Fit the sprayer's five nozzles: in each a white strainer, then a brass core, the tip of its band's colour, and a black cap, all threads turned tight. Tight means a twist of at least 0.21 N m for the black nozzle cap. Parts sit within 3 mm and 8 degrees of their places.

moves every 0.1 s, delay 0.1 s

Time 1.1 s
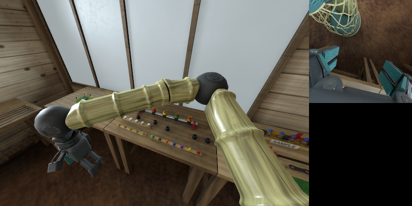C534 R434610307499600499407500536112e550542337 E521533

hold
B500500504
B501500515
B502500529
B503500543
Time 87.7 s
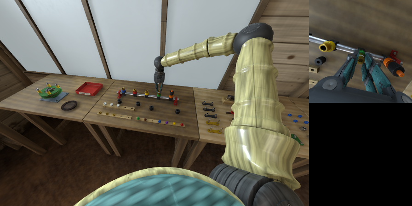C544 R512638437500600500598500482019e596528367 E478543

R500499499
hold
R499498500
R499494500
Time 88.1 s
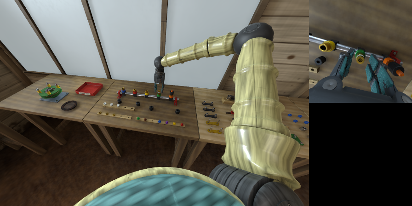C544 R512638437500600500598500482044e596528367 E478543

R498489498
R492484488
R484483476
R475487466
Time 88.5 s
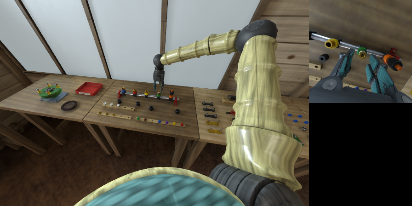C544 R510633434500600500598500481044e596526365 E478543

R470493459
R469500457
R469505457
R469509457
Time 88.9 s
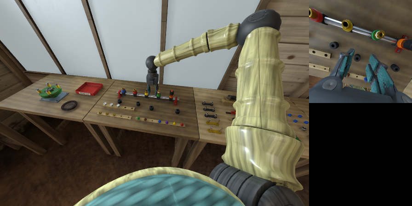C544 R497631417500600501598500482044e593519364 E478543

R469512457
R470515458
R470518459
R471522461
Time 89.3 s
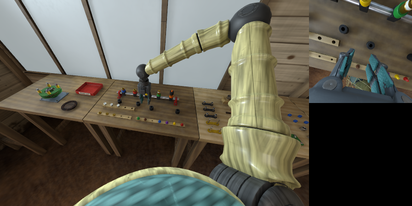C544 R484637398500600501598500482044e583515365 E478543

R474525464
R479526471
R485524478
R491519487
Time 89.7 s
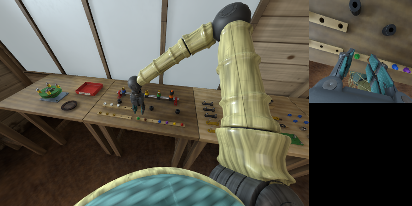C544 R474648384500600500598500482044e569515368 E478543

R494513493
R497508496
R499504498
hold
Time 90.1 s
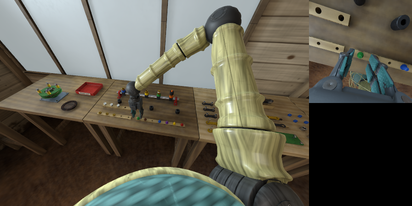C544 R471653381500600500598500482044e563517370 E478543

R500500500
hold
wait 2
R500502500
R500505501
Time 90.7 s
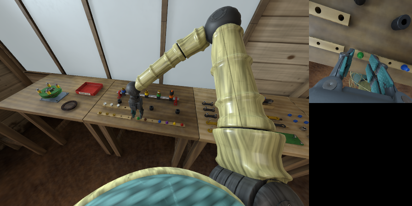C544 R471653381500600500598500482044e563517370 E478543

R500508501
R499509501
R499510500
R500510500
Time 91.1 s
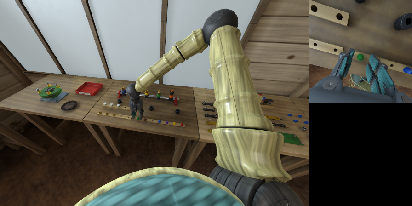C544 R471657381500600500598500482044e562519371 E478543

R500508500
R500504500
hold
hold
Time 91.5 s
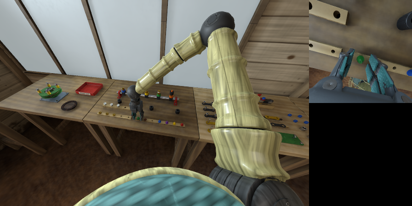C544 R471660381500600500598500482044e561521372 E478543

R500500500500500500463
R500500500
hold
hold
hold
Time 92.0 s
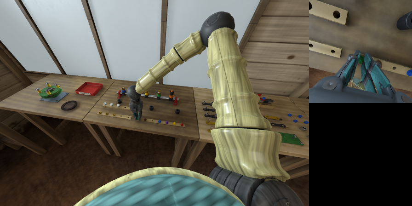C544 R471660381500600500598500482007e561521372 E478543

hold
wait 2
R500494499
R500488500500499500500
R503478504500494500500
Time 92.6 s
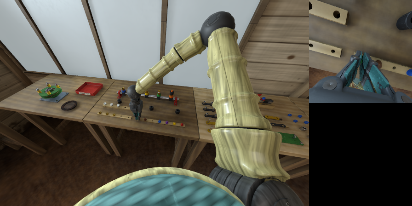C544 R471659381500600500598500482007e561520372 E478543

R507470510500488500500
R513465517500485500500
R517464523500485500500
R520467528500485500500
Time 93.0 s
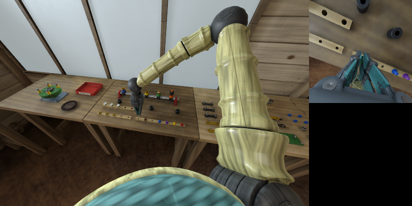C544 R474647386500600500600500497007e571517369 E478543

R522471531500485499500
R524476533500485499500
R526479535500485500500
R527483537500485500500
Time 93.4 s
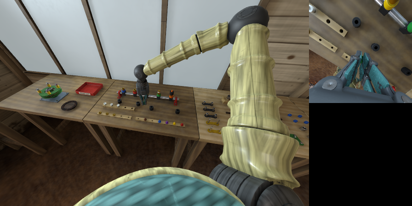C544 R484634399500600500598500520007e585517366 E478543

R527486538500485500500
R527489538500486500500
R527492539501486499500
R528497539501485499500
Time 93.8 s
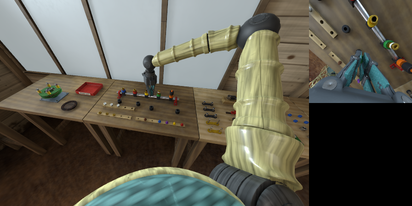C544 R496627415499600499591501541007e595522364 E478543

R527501538501485500500
R523505533500485500500
R518506526500485500500
R511508517501485500500
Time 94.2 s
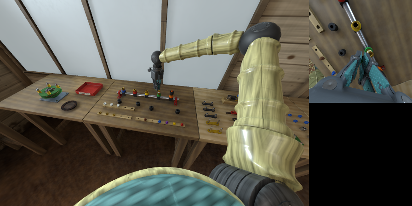C544 R508628432500600499580501560007e600528365 E478543

R506507510501486500500
R503505504501490499500
R502502501501494499500
R500500500501497500500
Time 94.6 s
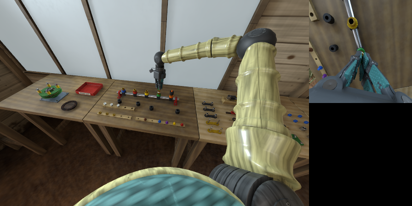C544 R512631437500600499566500575007e601532366 E478543

hold
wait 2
R500500499
R500500499
hold
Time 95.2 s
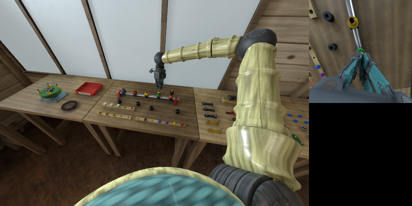C544 R512631437500600500564500577007e601532366 E478543

hold
R499503500
R499507499
R500508499
R500506499
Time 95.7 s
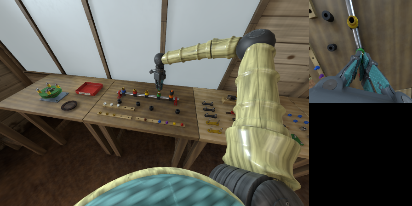C544 R512633437500600500564500577007e601533367 E478543

R500504500
R499503500
R499502499
R500501499
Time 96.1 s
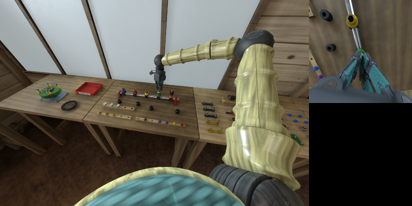C544 R512635437500600500564500577007e601534367 E478543

hold
hold
hold
R499500500500500500537
R499499500
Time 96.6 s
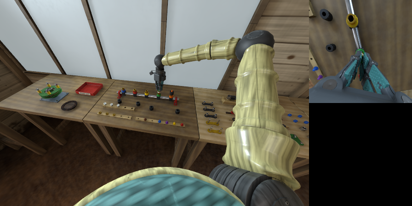C544 R513635437500600500564500577007e601534367 E478543

hold
R500497499
R500491499
R501484498500499500500
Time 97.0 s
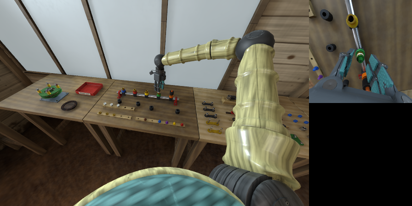C544 R513634437500600500564500577044e601534367 E478543

R508480490500492500500
R518481480500484500500
R528489470500481500500
R534498464500481500500
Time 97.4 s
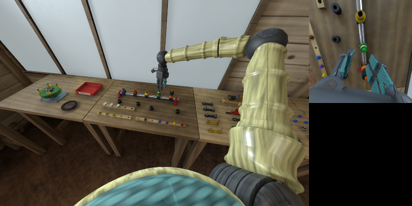C544 R518627431500600500551500586044e608531363 E478543

R535507462499481499500
R534513463499481499500
R533519464500481500500
R533524465500481500500
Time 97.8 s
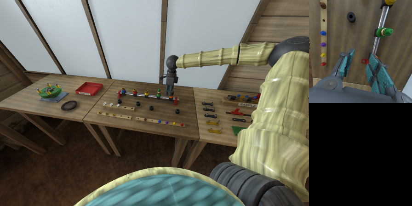C544 R533630415500600500525500597044e627536352 E478543

R531527467499481499500
R527531470499481499500e529527481
R520531478500481500500e524525484
R514528484500481500500e515519490
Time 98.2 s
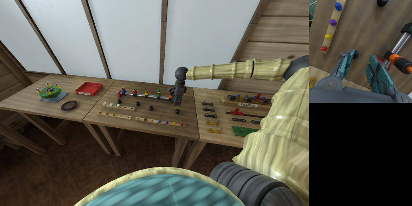C544 R546643402500600500496500600044e643547342 E478543

R508521490500482499500
R503514495500483499500
R501508498500487500500
R501504499500492500500
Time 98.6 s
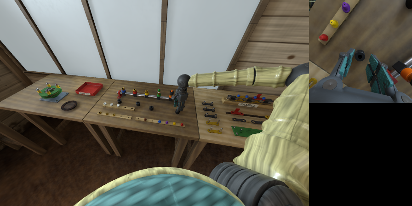C544 R549651398500600500469500595044e647553340 E478543

hold
R499500499500499500500
R499500499
hold
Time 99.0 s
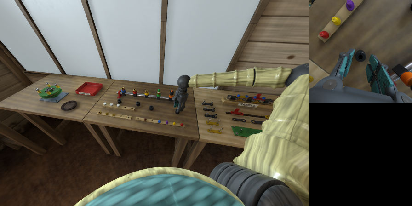C544 R550652398500600500465500593044e647553340 E478543

hold
R499503500
R499506500
R499510500
R499512500
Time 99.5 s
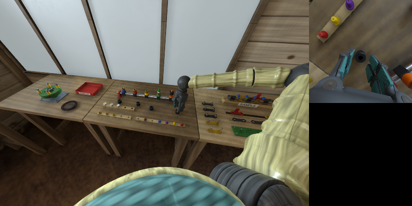C544 R550654398500600500465500594044e647553340 E478543

R499513500
R499513500
R499509500
R499504500500500500500
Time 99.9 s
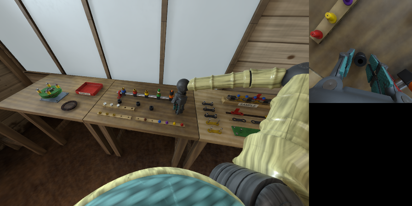C544 R550660398500600500465500594044e645554342 E478543

hold
hold
R500499499500500500478
hold
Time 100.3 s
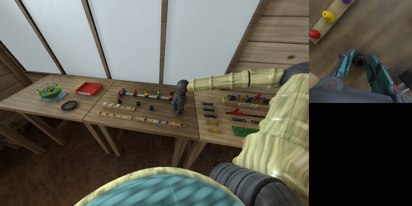C544 R549661398500600500465500594044e645554342 E478543

hold
R499500500
hold
hold
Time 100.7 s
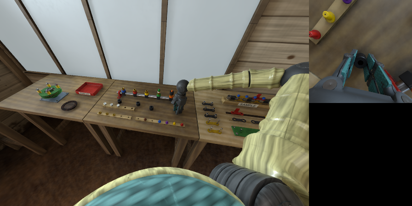C544 R549661398500600500465500594030e645554342 E478543

hold
R500493499
R499485500500499500500
R497475502500492500500
R493468506500485500500
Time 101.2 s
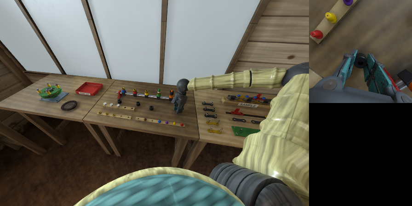C544 R549658398500600500464500593030e645553341 E478543

R488462511500482499500
R484459515500481499500
R480460520500481500500
R477464523500481500500
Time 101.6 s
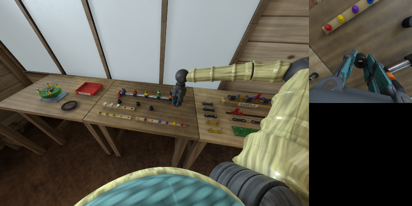C544 R545642403500600500442500581030e643547342 E478543

R474469526500481500500e473483519
R472473529500481500500
R470478531500481500500
R468482533501481500500
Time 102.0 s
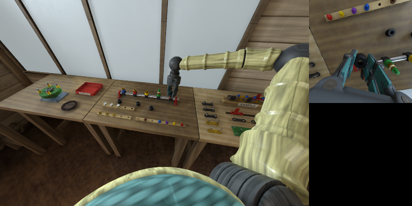C544 R534628414500600499421500561030e631539350 E478543

R467488534501481500500
R467493534501481500500
R472500530501482500500
R478505523501482500500
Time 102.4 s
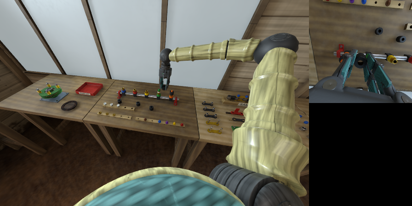C544 R520622429500600499406501535030e614534361 E478543

R486508515501481501500
R492508509501482501500
R496506504501487500500
R498502501500492500500
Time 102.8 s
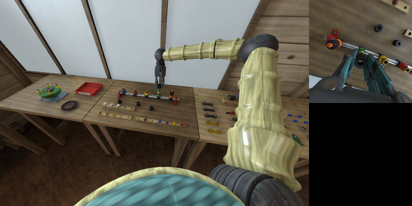C544 R513626437500600500400500508030e606537366 E478543

R499501499
hold
hold
R500500500
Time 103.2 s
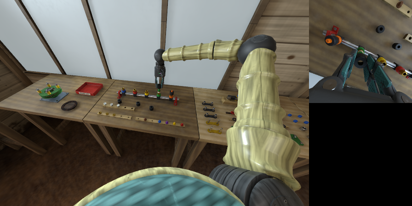C544 R512626437500600499400500501030e605537366 E478543

hold
hold
hold
R499505499
R499511499
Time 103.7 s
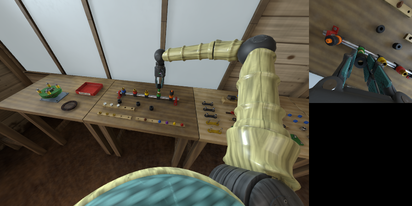C544 R512627437500600499400500501030e605537367 E478543

R500515500
R500515500
R499514500501500500500
R499513499
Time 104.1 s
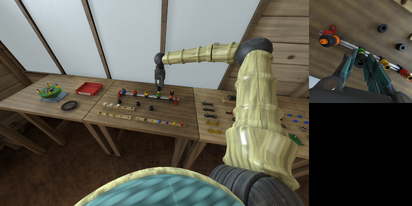C544 R512633437500600499400500501030e604540367 E478543

R499512499
R500509500
R500506500
R500503500
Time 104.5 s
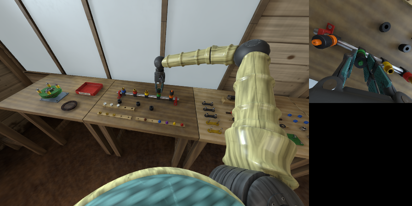C544 R512638437500600500400500501030e604542368 E478543

R500502501
hold
hold
R500500500500500500500
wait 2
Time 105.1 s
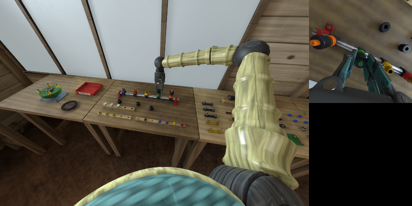C544 R512639437499600500400499501030e604542368 E478543

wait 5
R500500500500509499504
R500501500500521499500
R500501500500535499500e492486499
R500502500500547499500
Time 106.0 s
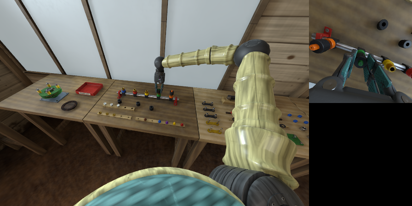C544 R512639437499600500401499516030e604541369 E478543

R500502500500552499500
R500502500499553499500
R500502500499553500500
R500502500499553500500
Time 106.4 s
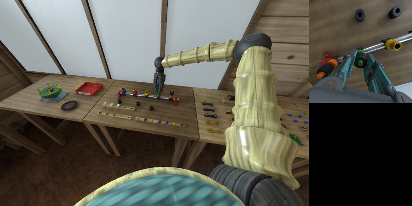C544 R512638437500600500438500578030e601535368 E478543

R500502500499553499500
R500502500499553500500
R500502500499554500500e488485499
R500502500499554500500
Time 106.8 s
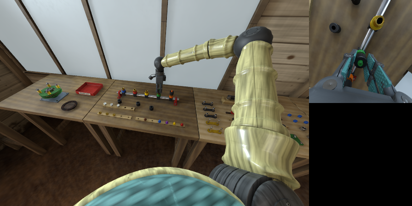C544 R512638437500600501512499599030e598530367 E478543

R500502500499553500500
R500502500499553500500
R500502500499554500500
R500502500499554500500
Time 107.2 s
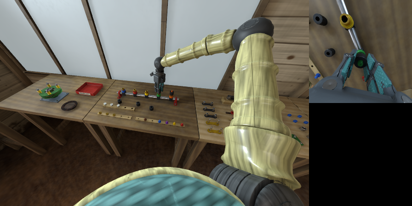C544 R512639437500600501580500560030e592523366 E478543

R500502500499555500500e480482497
R500503500499556500500
R500503499499556500500
R500503499499556500500
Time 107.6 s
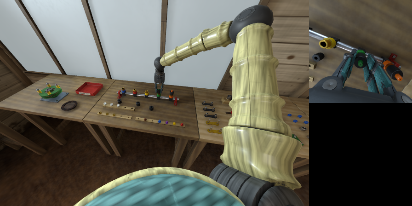C544 R512638438500600500598500481030e584516365 E478543

R500503499499555500500
R500503499499555500500e470481495
R500503499499556500500
R500503499499556499500
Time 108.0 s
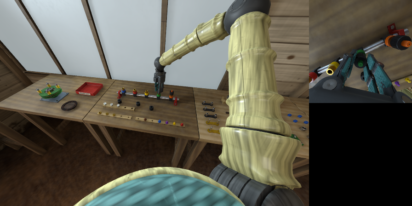C544 R512638438499600500552500415030e574507363 E478543

R500503499499550499500e473488496
R500503499499539499500e489497500
R500503499499521499514e503505503
R500503499499499500500
